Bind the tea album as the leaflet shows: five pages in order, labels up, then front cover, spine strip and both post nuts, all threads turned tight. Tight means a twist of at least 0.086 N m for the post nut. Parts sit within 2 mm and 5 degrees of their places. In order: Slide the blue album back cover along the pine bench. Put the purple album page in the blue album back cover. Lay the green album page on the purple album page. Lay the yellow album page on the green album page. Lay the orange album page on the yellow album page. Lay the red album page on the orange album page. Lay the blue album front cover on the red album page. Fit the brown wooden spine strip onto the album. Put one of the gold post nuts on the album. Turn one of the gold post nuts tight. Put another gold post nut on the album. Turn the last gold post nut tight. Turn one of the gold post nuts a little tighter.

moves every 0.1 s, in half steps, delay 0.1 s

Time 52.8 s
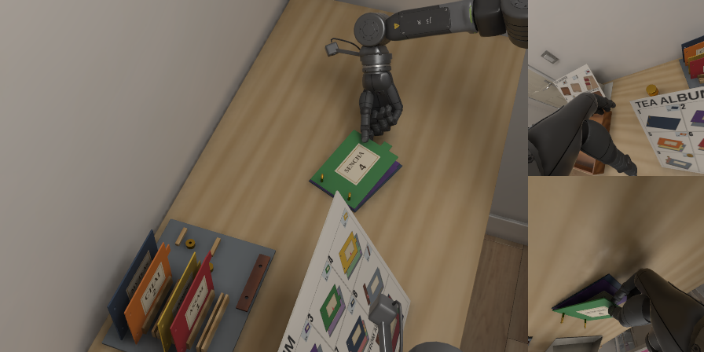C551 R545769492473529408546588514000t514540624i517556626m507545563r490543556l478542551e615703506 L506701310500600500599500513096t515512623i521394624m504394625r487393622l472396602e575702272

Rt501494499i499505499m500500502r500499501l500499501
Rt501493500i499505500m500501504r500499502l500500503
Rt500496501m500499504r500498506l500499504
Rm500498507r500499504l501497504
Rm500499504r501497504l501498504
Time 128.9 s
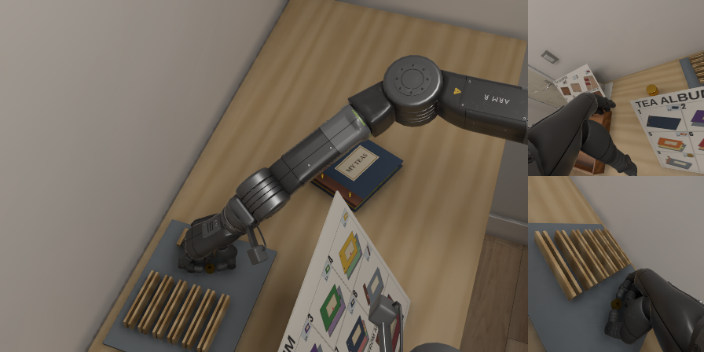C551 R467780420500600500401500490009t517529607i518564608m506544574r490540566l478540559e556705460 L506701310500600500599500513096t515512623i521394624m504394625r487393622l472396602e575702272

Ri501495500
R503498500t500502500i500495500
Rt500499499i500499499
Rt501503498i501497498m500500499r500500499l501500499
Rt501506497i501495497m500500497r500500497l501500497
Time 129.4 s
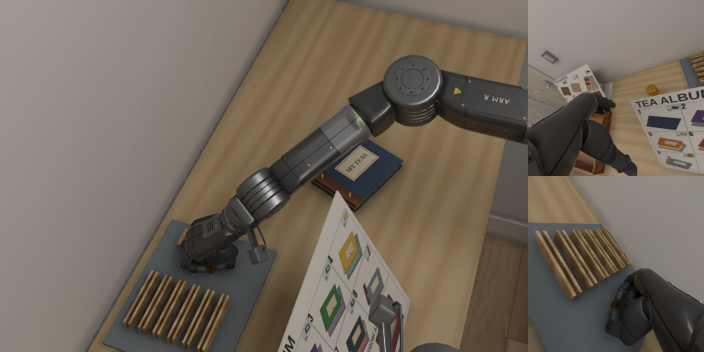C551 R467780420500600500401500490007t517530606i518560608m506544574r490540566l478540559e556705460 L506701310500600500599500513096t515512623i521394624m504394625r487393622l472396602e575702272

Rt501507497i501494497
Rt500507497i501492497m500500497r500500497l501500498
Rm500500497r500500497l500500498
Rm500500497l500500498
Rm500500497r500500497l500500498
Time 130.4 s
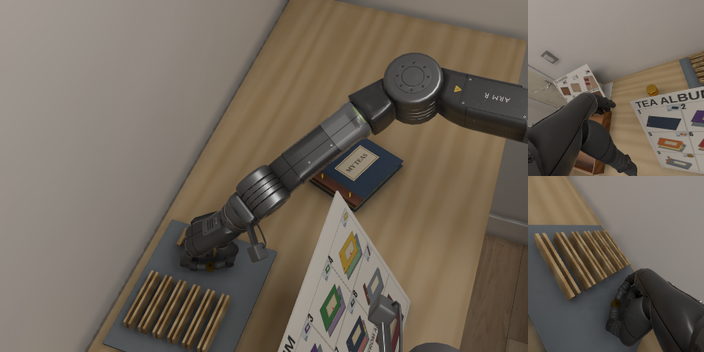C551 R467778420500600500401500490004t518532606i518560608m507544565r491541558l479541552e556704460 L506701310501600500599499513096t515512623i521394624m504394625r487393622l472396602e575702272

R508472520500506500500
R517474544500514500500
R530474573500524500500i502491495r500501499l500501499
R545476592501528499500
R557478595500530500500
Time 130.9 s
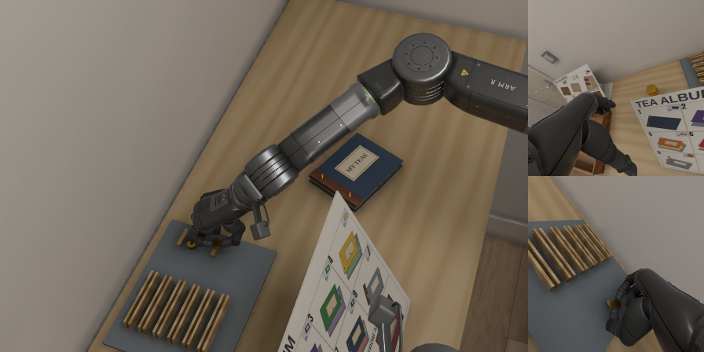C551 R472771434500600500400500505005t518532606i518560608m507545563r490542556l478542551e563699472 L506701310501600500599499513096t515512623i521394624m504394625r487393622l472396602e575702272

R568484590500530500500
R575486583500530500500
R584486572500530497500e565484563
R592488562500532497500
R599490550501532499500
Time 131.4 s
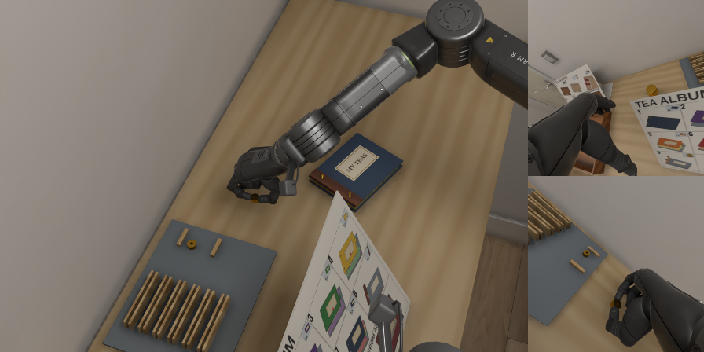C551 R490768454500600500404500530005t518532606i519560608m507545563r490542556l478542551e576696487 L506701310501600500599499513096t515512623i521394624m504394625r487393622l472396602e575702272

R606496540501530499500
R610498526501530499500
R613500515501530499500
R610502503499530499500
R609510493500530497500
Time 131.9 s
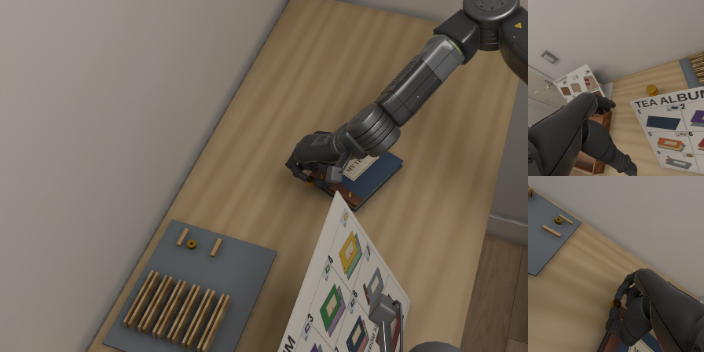C551 R518768462499600500416499555005t518532606i519560608m507545563r490542556l478542551e594698499 L506701310500600500599499513096t515512623i521394624m504394625r487393622l472396602e575702272

R590514487500524497500
R561518486500518497500
R533516491501510499500
R514508495501504499500
hold
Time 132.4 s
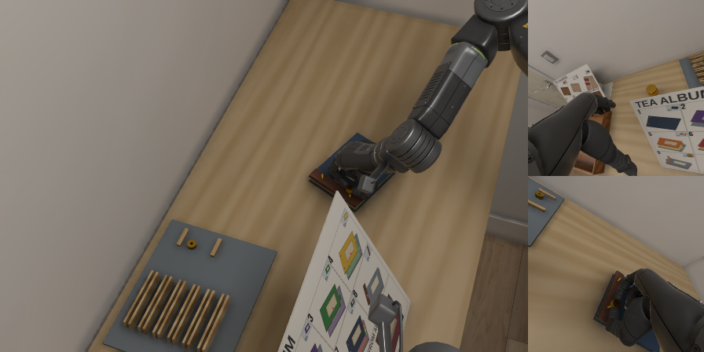C551 R534772460499600500427499568005t518532606i519560608m507545563r490542556l478542551e601700502 L506701310501600500599499513096t515512623i521394624m504394625r487393622l472396602e575702272

hold
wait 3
R500498497
hold
hold
hold
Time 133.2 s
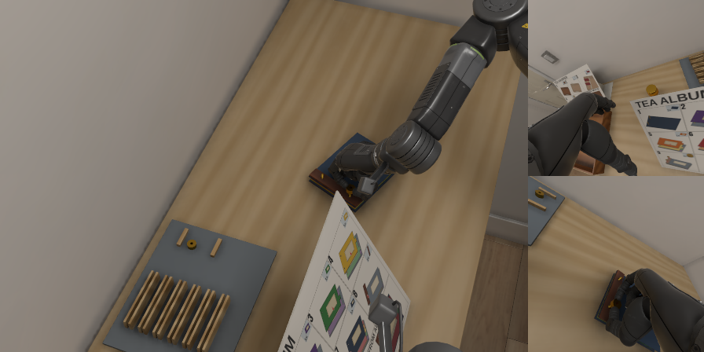C551 R534772460500600500427500568005t518532606i519560608m507545563r490542556l478542551e600700502 L506701310500600500599500513096t515512623i521394624m504394625r487393622l472396602e575702272

R501500499
R500502497
R502504496
R503506497
R503506500
R503504500
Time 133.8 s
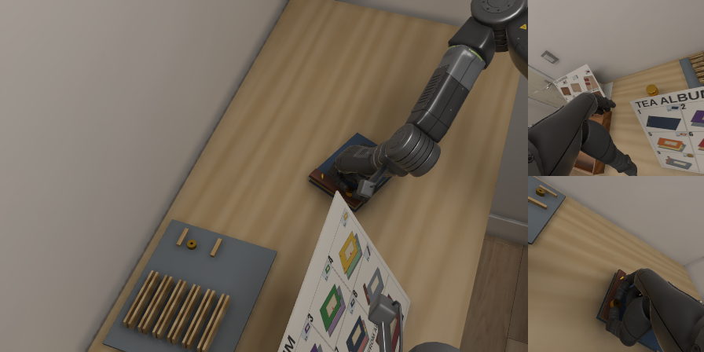C551 R534773459500600500427500568005t518532606i519560608m507545563r490542556l478542551e599700502 L506701310500600500599499513096t515512623i521394624m504394625r487393622l472396602e575702272

R501504499
Re494496497
R501500499500506500500t499506498r500501500
R503498497500514500500
R503498497500528500500
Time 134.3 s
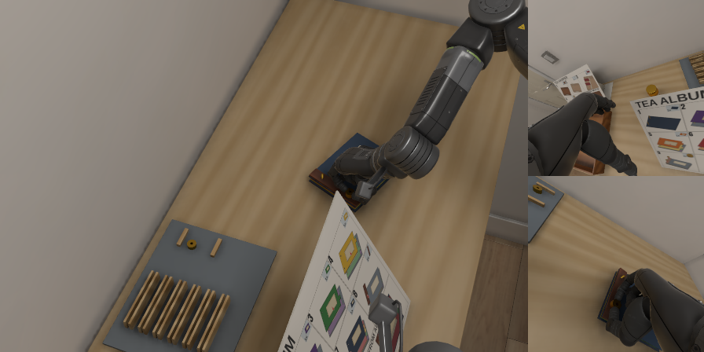C551 R534775460500600500429500570005t518532607i519560608m507545563r490543556l478542551e598700501 L506701310500600500599500513096t515512623i521394624m504394625r487393622l472396602e575702272

R503498497500544500500
R503498497500562500500e441492470
R503498497500580500500
R503498497500594500500
R502498496500604500500
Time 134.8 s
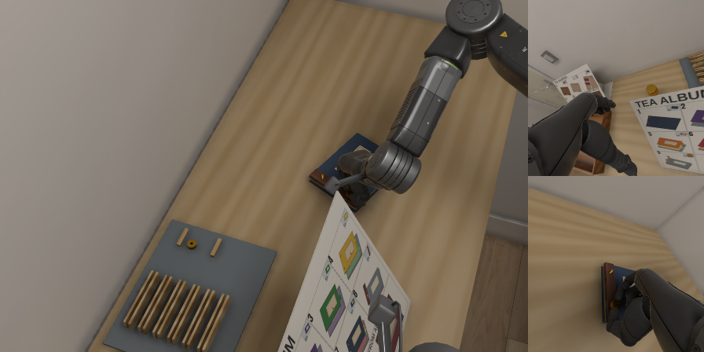C551 R535775459500600500474500597005t517532607i519559608m507545563r490543556l478542551e587699495 L506701310501600500599499513096t515512623i521394624m504394625r487393622l472396602e575703272

R503498494501610499500
R503498494499612499500e453502459
R502498496499610499500e467494468
R500498497500610500500
R500498497500610500500
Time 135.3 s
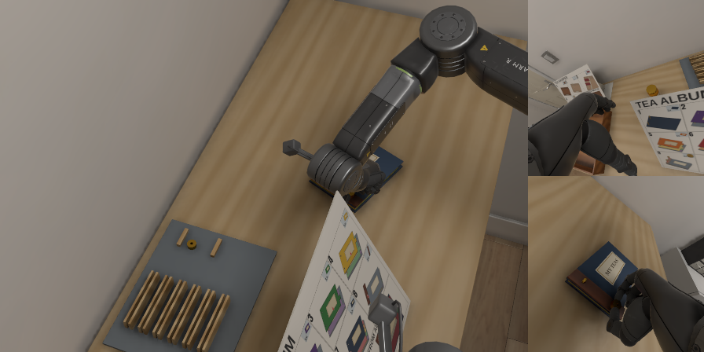C551 R535775459500600500566500575005t517532607i519559608m507545563r490543556l478542551e574700485 L506701310500600500599500513096t515512623i521394624m504394625r487393622l472396602e575702272

R500498497500610500500
R500498497500610500500e507508507
R499498499499610501500t501506496
R499498499500608503500
R500498500500608503500
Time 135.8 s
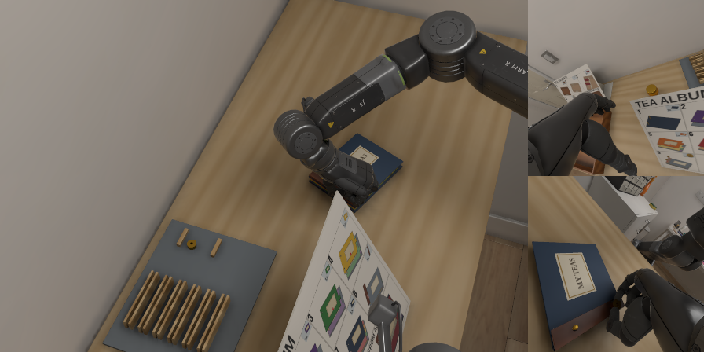C551 R534775458500600500599500484005t517532607i519559608m507545563r490543556l478542551e574703485 L506701310501600500599499513096t515512623i521394624m504394625r487393622l472396602e575702272

R500498500500608500500
R500498503500610500500
R500498503500610503500
R501498501500608503500
R501498501499602501500
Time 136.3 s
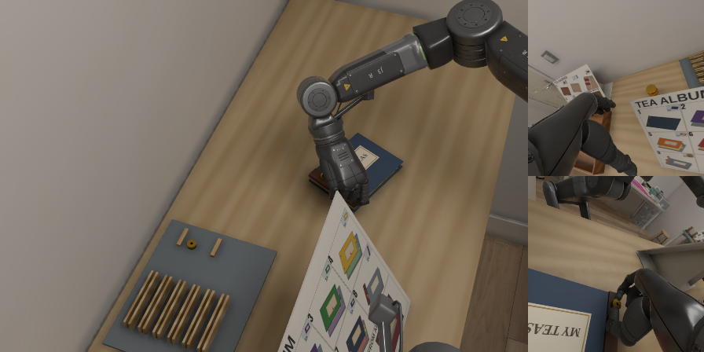C551 R533775458500600500540500409005t518532607i519559608m507545563r490543556l478542551e588704496 L506701310500600500599500513096t515512623i521394624m504394625r487393622l472396602e575702272

R503498500499592501500
R503498500501570501500
R503498500501548501500
R504498499501524501500
hold
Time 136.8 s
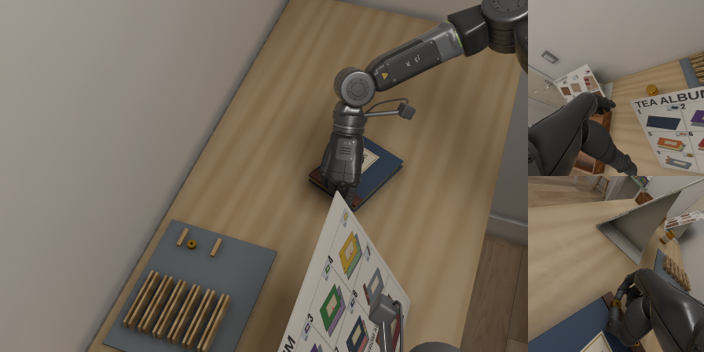C551 R533775459501600500476500403005t518532607i519560608m507545563r490543556l478542551e605703503 L506701310500600500599500513096t515512623i521394624m504394625r487393622l472396602e575702272

hold
hold
Rt500503499i500495498
R503494500501492501500t499500500i500499500
R503488497501468501500t500499500i500501500
R502480496500440500500t500498500i500502500
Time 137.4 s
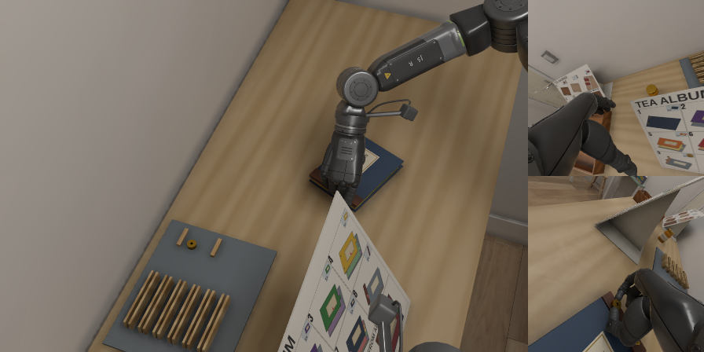C551 R533775459500600500478500403005t518532607i518560608m507545563r490543556l478542551e606703504 L506701310500600500599500513096t515512623i521394624m504394625r487393622l472396602e575702272

R502484496500414500500t500497500i500502499
R502492496500398500500t500497500i500504500m500500502r500499501l500499501e416500461
R504496496501390499500t500499500m500499505r500498504l501497503
R503496497501390499500i499502500m500500506l500499504
R504498496501388499500m500500506r500499507l500499503
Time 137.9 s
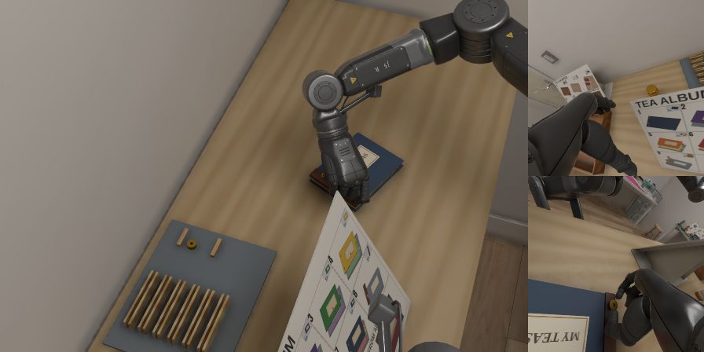C551 R534772458499600500550500414011t518528607i518564608m507544565r490542558l478540552e589703496 L506701310500600500599500513096t515512623i521394624m504394625r487393622l472396602e575702272

R504498499501388499500m500500505l501499505
R504496499501388499500m500499504r500500504l501499504e452492460
R504496499501388499500m500499503r500500502l501500504
R504496499501388501500
R504498499501390501500l500500501e481474482
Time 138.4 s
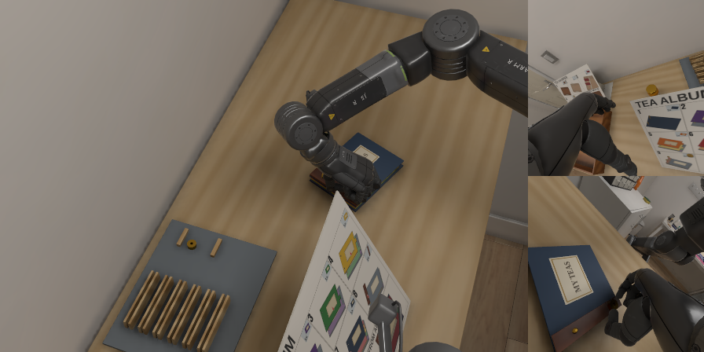C551 R534772458500600500600500496010t518529607i517565608m507543573r490541565l479539558e575703486 L506701310501600500599499513096t515512623i521394624m504394625r487393622l472396602e575702272

R503498500503390500500
R503496500501388499500
R504498502501390499500
R503498503500390500500e522484520
R501498501500390500500
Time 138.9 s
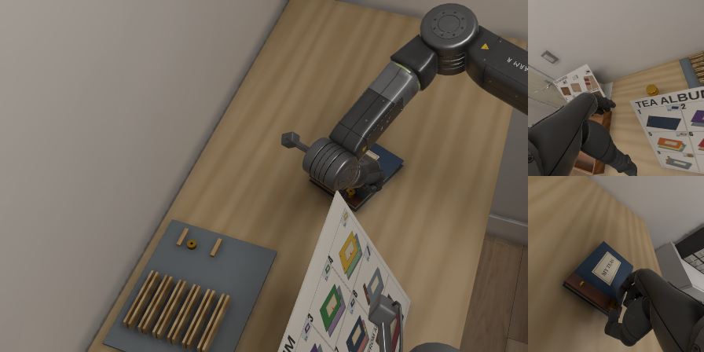C551 R534772459500600500557500582010t518529607i517565608m507543574r490540566l479539559e574699485 L506701310501600500599499513096t515512623i521394624m504394625r487393622l472396602e575702272

R503496500500390500500
R503496500501392501500
R501498501501392501500
R500506500501398501500
R500510500500410500500
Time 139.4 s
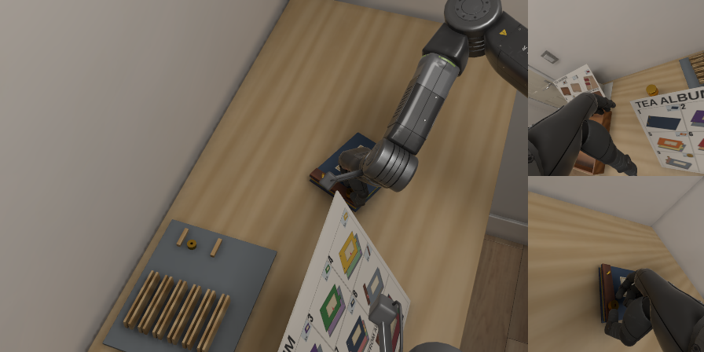C551 R534772459500600500463500593010t518529607i517565608m507543574r490540566l479539559e588697496 L506701310500600500599500513096t515512623i521394624m504394625r487393622l472396602e575703272

R500506500500444500500
hold
hold
hold
hold
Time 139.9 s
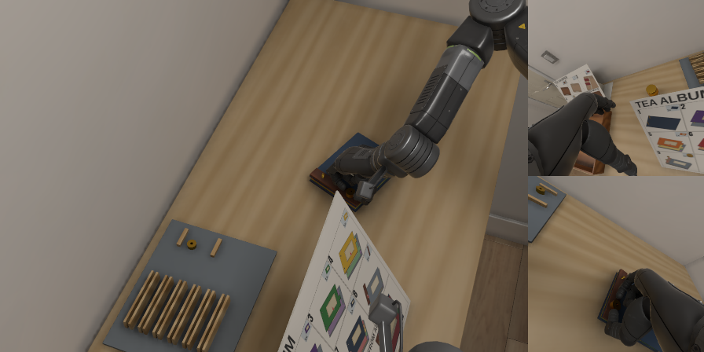C551 R534774459500600500427500568010t518529607i517565608m507543574r490540566l479539559e598699501 L506701310501600500599499513096t515512623i521394624m504394625r487393622l472396602e575703272

R506502500t500505500i501495500
R506504500500502503500
R504504499500504503500i501495500
R503500500499508501500t500499499i500499499
R501498499500520500500t500503497i500495497m500500498r500500499l500500499
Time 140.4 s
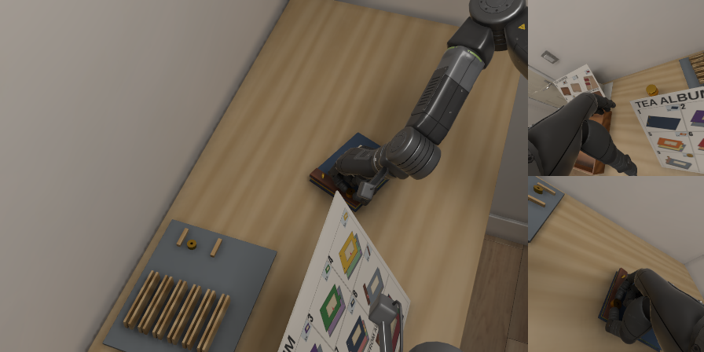C551 R535775460499600500428499570005t518532607i518561608m507543574r490540566l479539559e598700501 L506701310500600500599500513096t515512623i521394624m504394625r487393622l472396602e575703272

R503498497500534500500t501507496i501492496m500500497r500500497l501500497
R503500497500554500500t501508496m500500497e446490472
R503500497500574500500t501509496i502491496m500500497r500500497l501501497
R503500497500594500500m500500497r500500497
R503500497499606499500m500500497l500500498
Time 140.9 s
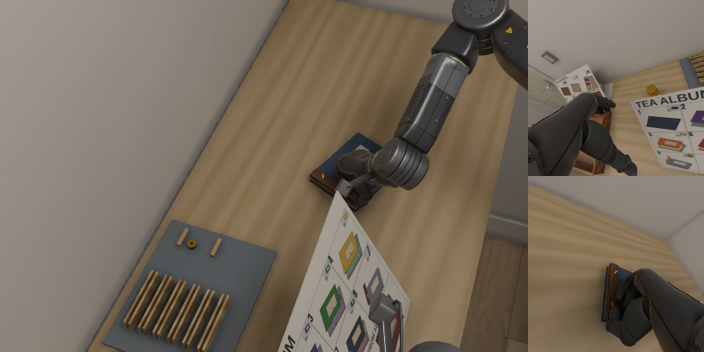C551 R535775459499600500460500592004t518532606i518560607m507543570r490540562l479539556e588698496 L506700310500600500599500513096t515512623i521394624m504394625r487393622l472396602e575702272

R502500496499612499500m500500497r500500497l500500498e440504454
R502500496499612499500
R500500497499612499500m500500497r500501497l500501498
R500500497499612499500
R500500497500612500500
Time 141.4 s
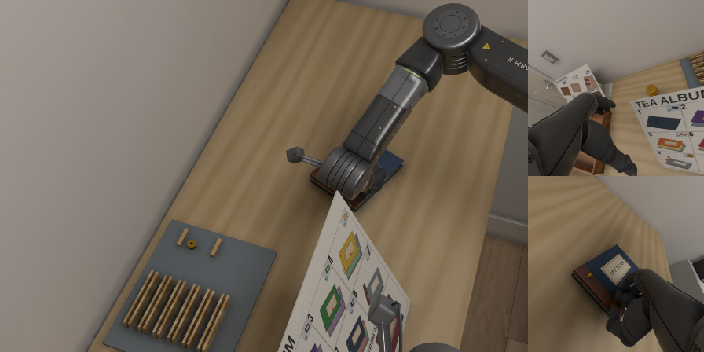C551 R535775459499600500554501584004t517533606i519560607m507543566r490541558l479540553e575700486 L506701310500600500599500513096t515512623i521394624m504394625r487393622l472396602e575702272

R501500499499612501500m500501498r499501499l500501499e499510499
R501500499499614501500
R500500500497612500500
R500500500497612500500m500501499r500501499
R500500500499612501500
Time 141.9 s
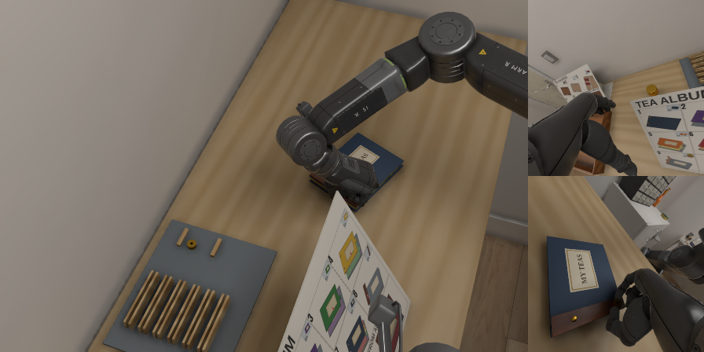C551 R534775458500600500600500498004t518533606i519560607m507544563r490542557l478541552e575704486 L506701310500600500599500513096t515512623i521394624m504394625r487393622l472396602e575702272

R500500500499614501500
R499500501499616501500
R500500503499614501500e574492549
R500500503499612501500
R500500503499606501500
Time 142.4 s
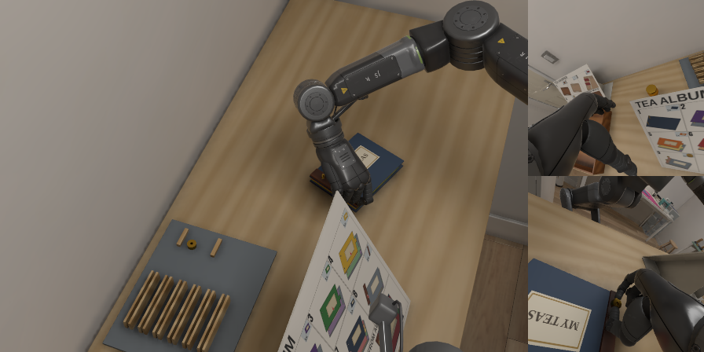C551 R534775458500600500551500414005t518533606i519560607m507545562r490543556l478542551e588704496 L506701310500600500599500513096t515512623i521394624m504394625r487393622l472396602e575702272

R501500501499594501500
R501500501500572503500
R501500501500550503500
R501500499499526501500
R501500499
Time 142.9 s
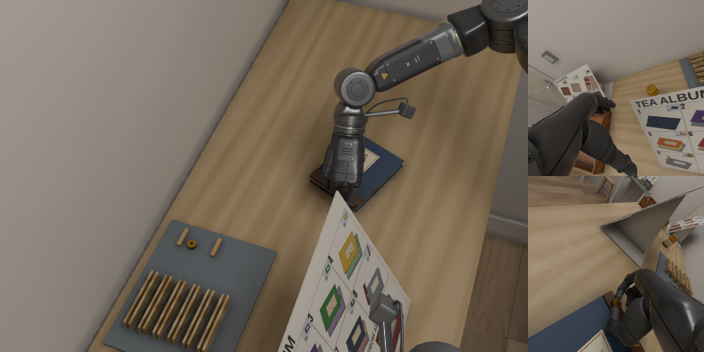C551 R534775459500600500480500402005t518533606i519560607m507545562r490543556l478542551e605703504 L506701310500600500599500513096t515512623i521394624m504394625r487393622l472396602e575702272

hold
R500500500501500501500
hold
hold
R503498500501498501500t501504499i500495498
R503494500501492501500t499500500i500499500
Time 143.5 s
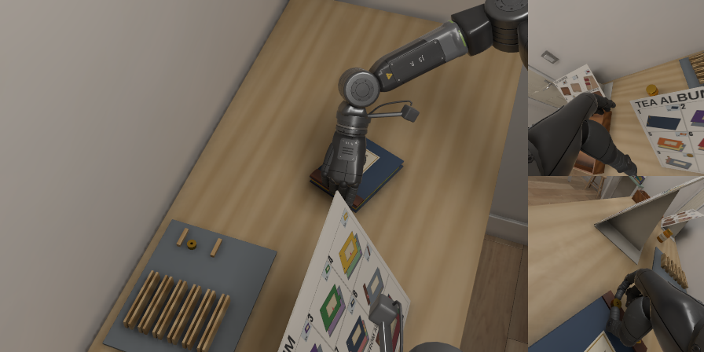C551 R534775459500600499475499403005t518533606i519560608m507545562r490543556l478542551e606703504 L506701310500600500599500513096t515512623i521394624m504394625r487393622l472396602e575702272

R503486500501468501500t500499500i500501500
R503480500501440501500t500498500i500502500
R500482497501414501500t500497500i500502499
R502492496503398500500t500497500i500503500m500500501r500500501l500500501e418502462
R503498494501392499500m500499505r500500503e409500454
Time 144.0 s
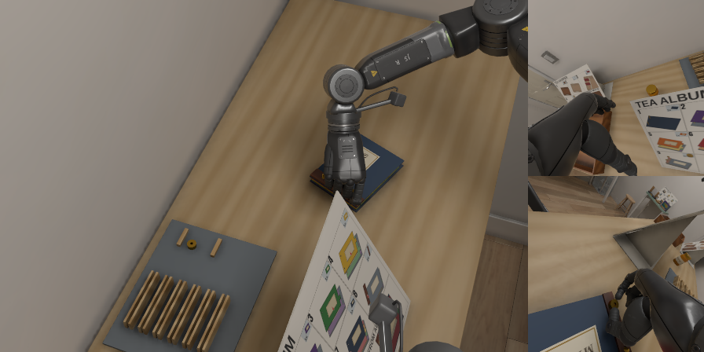C551 R534773459499600500514500401008t517531606i519562608m507545562r490543556l478542551e598704501 L506701310500600500599500513096t515512623i521394624m504394625r487393622l472396602e575702272

R503496497501390499500i499502500m500498507r500499503l501498505
R504498499503390500500m500498508r500498506l500499504
R504496499503390500500m500500506l500499502
R504498499503390500500m500501504r500500504l500500502
R504498499503388500500r500500502e460490466
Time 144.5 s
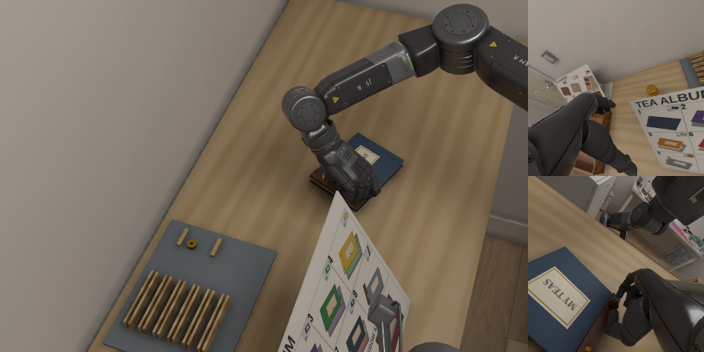C551 R534773459499600499590501457010t517529606i518565608m507543572r490540563l478540556e580704490 L506701310500600500599500513096t515512623i521394624m504394625r487393622l472396602e575702272

R504498499503388500500r500500502
R503496500503388500500m500500501l500500502e479474481
R503498500503388500500r500500501
R503496500501388501500r500500501e499478499
R504498502501392501500l501499501
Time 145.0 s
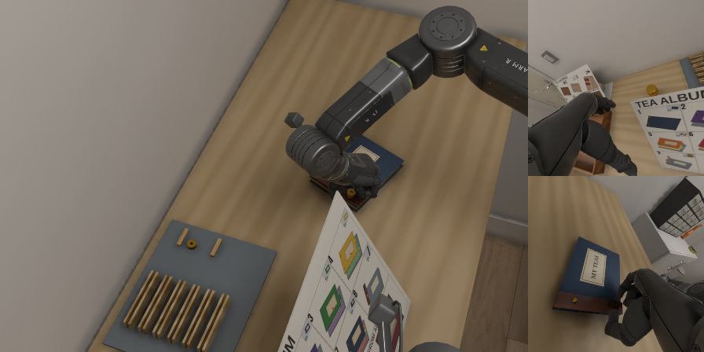C551 R535773459499600500584501554011t517529606i518565608m507544574r490540565l478540559e573699485 L506701310500600500599500513096t515512623i521394624m504394625r487393622l472396602e575702272

R501498501501392501500
R503498500503392500500
R503498500501392499500
R501498501500392500500
R501498501501392501500
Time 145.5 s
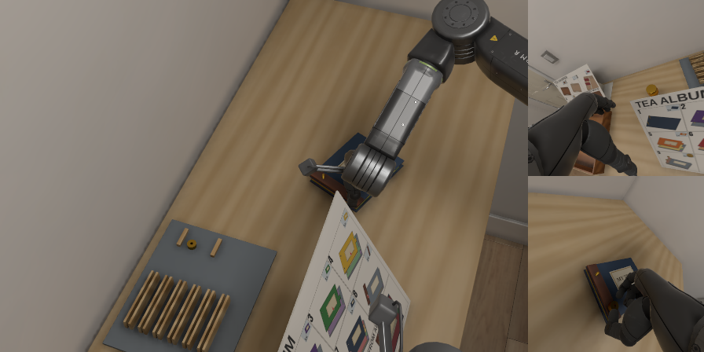C551 R535773459499600500501500600011t517529606i518565608m507544574r490540566l479539560e581697491 L506701310501600500599499513096t515512623i521394624m504394625r487393622l472396602e575702272

R500504500501398501500
R500510500501410501500
R500508500501444501500
hold
R501498499
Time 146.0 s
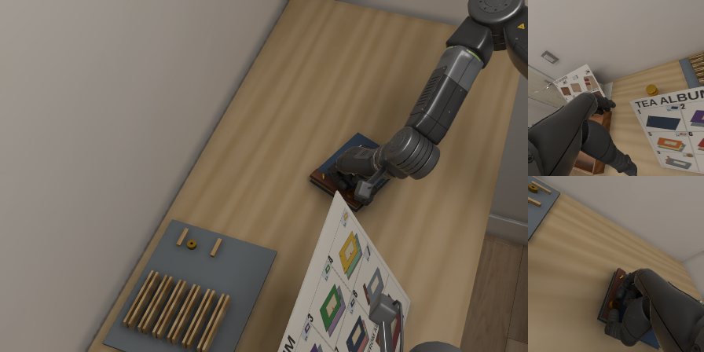C551 R535774460499600500428499569011t517529606i518565608m507544574r490540566l479539560e598699501 L506701310500600500599500513096t515512623i521394624m504394625r487393622l472396602e575702272

hold
hold
hold
hold
R503498500
hold
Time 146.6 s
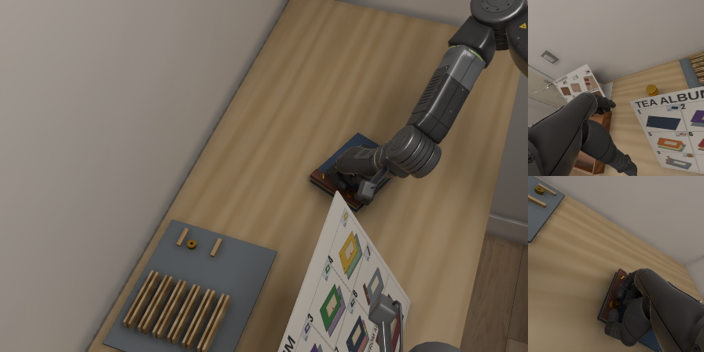C551 R535774460499600500427499569011t517529606i518565608m507544574r490540566l479539560e599699501 L506701310500600500599500513096t515512623i521394624m504394625r487393622l472396602e575702272

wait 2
R503500497t500505500i500495500
R504502496
R503500494500504500500t500499500i501495500
R503498497500508500500t500498500i500499500
R503498497500520500500t501502499i501496498m500500499r500500499l500500499
R503498497500534500500t501507497i501494496m500500497r500500497l500500497e461488482
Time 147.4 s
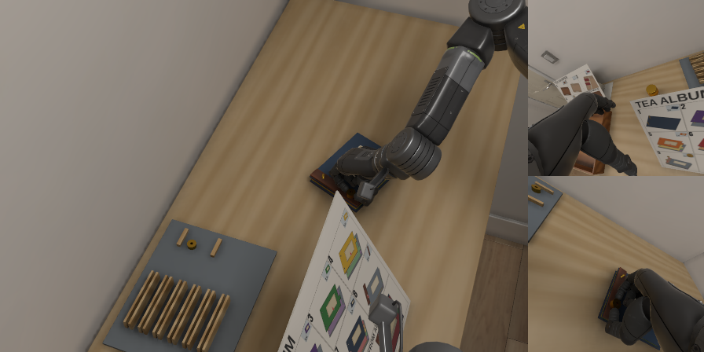C551 R535775460499600500429499571008t517530606i518561608m507544574r490540566l479539560e598699501 L506701310500600500599500513096t515512623i521394624m504394625r487393622l472396602e575702272

R502498496500554500500t501509496i502492495l501500497
R500498497500574500500i501493497m500500497r500500497
R502498496500592500500t501508497i501492497m500500497r500500497l501501498
R503500497500604500500m500500497l501500498
R503500497499612499500i502491496m500500497r500500497l500500498
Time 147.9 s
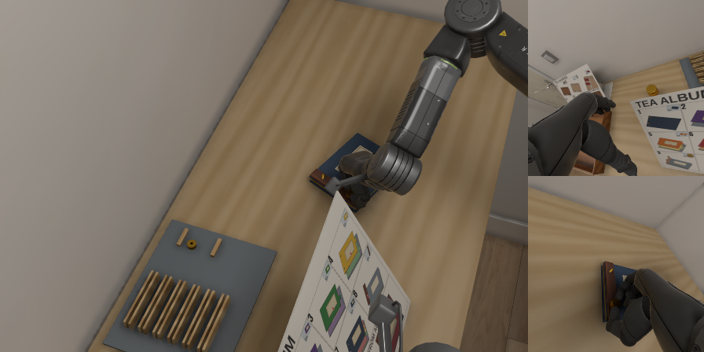C551 R535775459499600500476500597004t517533606i518560607m507544570r490540562l479539556e584698493 L506701310500600500599500513096t515512623i521394624m504394625r487393622l472396602e575703272

R503500497499612499500m500500497l500500498
R500500497499616499500t501508496m500500497r500500497l500500498e463510466
R500500497499614499500
R501500499500612500500m500500497r500501498l500501498
R501500499499612501500
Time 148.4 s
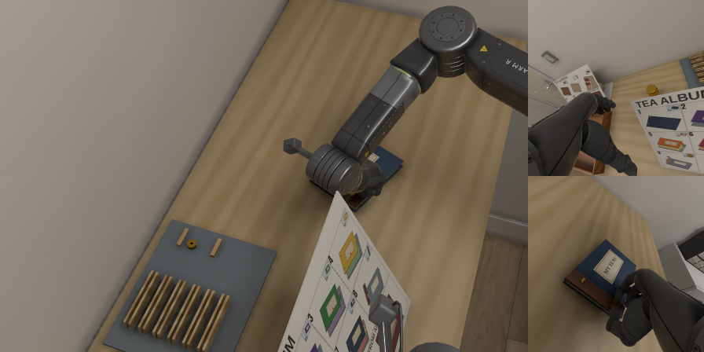C551 R535775458500600500570500571004t517533606i519560607m507544565r490540558l479539553e573700484 L506701310500600500599500513096t515512623i521394624m504394625r487393622l472396602e575702272

R500500500499614501500
R500500500497614500500m500501499r499501499l500501499
R500500500497612500500e528506523
R500500500499614501500
R500500503499614501500r500502499l500501500
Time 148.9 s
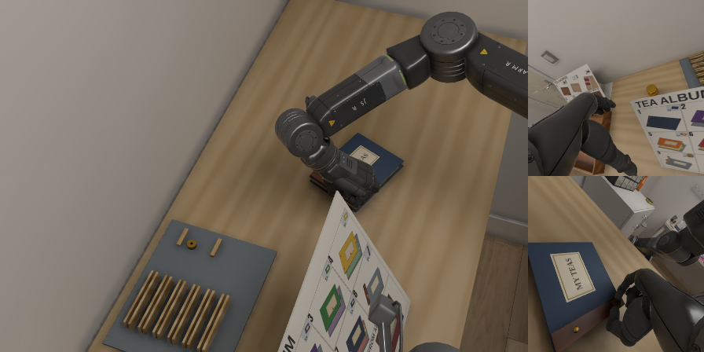C551 R534775458500600500598500478005t517533606i519560607m507545562r490541557l478541551e576704487 L506701310500600500599500513096t515512623i521394624m504394625r487393622l472396602e575702272

R500500503499612501500
R500500503499614501500
R501498501499612501500
R501498501499606501500
R501498501500594503500
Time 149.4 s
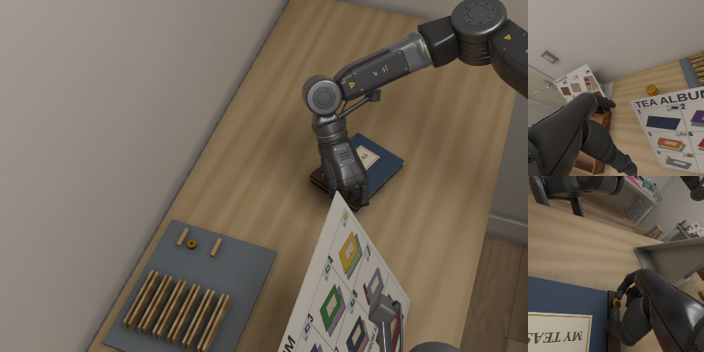C551 R534775458500600500533500406005t517533606i519560607m507545562r490543556l478542551e593704498 L506701310500600500599499513096t515512623i521394624m504394625r487393622l472396602e575702272

R501498501500572503500
R503498500499550501500
R501498499500524500500
R501498499501508501500
hold
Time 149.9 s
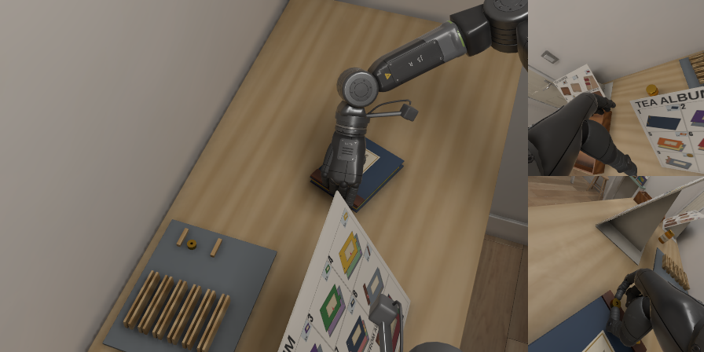C551 R534775459500600499477500403005t517533606i519560607m507545562r490543556l478542551e606703504 L506701310500600500599500513096t515512623i521394624m504394625r487393622l472396602e575702272

hold
R503496500500498500500t501506497i500494497
R504494499500492500500t500502499i500498499
R504486499500468500500t500499500i501500500
R503478497501440501500t500498500i501501500
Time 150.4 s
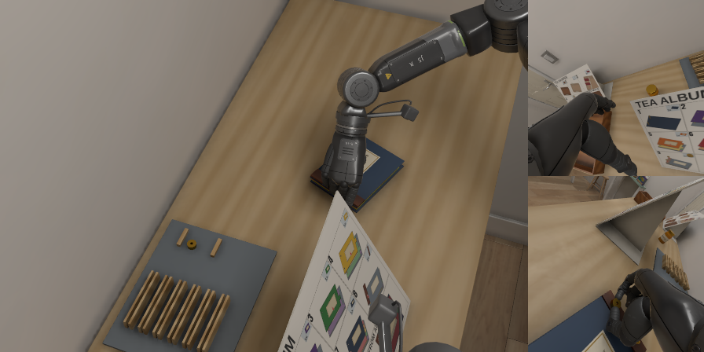C551 R534775459500600500478500402005t517533606i518560608m507545562r490543556l478542551e606703504 L506701310501600500599499513096t515512623i521394624m504394625r487393622l472396602e575702272

R502482496501416501500t500497500i500501499e430498473
R502492496503398500500t500497500i499503500m500499502r500499501l500499501e418498462
R502496496501390499500i499504500m500499506r500499502l500500503e412500454
R504498496501390499500m500498507r500498506l500499504
R504496499501390499500i499501500m500499507r500499504l501498506
